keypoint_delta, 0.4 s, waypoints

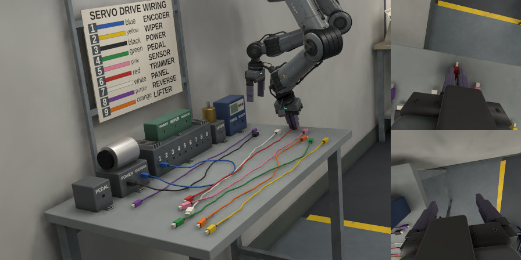R 213 504 2281, -8 100 4, 54 1 84, 94. L 328 572 1990, 24 91 35, 82 0 -57, 11. Base. Camera 1411, -3 27 96, 99 11 0

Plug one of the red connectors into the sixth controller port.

L484468480480500517495500499
